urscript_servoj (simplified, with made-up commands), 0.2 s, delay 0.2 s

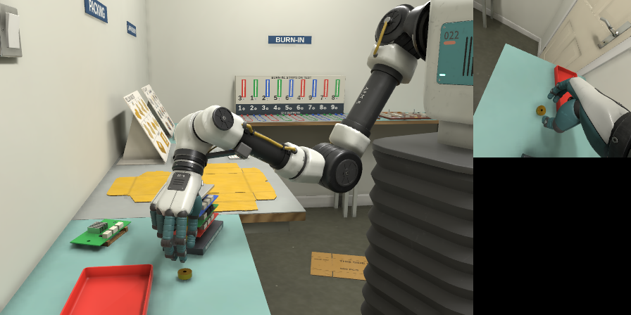R joints 27 2 92 28 -91 -41, 541 -166 862, 0 0 -100, 68 73 0, 39, tips 15 20 124, 24 74 126, 6 74 125, -10 41 66, -22 39 59. Torso joints 364. Base. Camera 757 500 1190, -42 -88 -22, -90 43 0
servoj([0.4687, 0.0382, 1.6086, 0.4926, -1.5801, -0.7095])
rq_move(152)
set_thumb([0.015, 0.020, 0.124])
set_index([0.024, 0.074, 0.126])
set_middle([0.006, 0.074, 0.125])
set_ring([-0.010, 0.041, 0.066])
set_little([-0.022, 0.039, 0.059])
set_torso([0.364])
set_base([0.000, 0.000, 0.0000])

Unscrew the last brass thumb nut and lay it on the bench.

servoj([0.4731, 0.0045, 1.7999, 0.3171, -1.6683, -0.4090])
rq_move(151)
set_index([0.024, 0.073, 0.126])
set_middle([0.006, 0.073, 0.125])
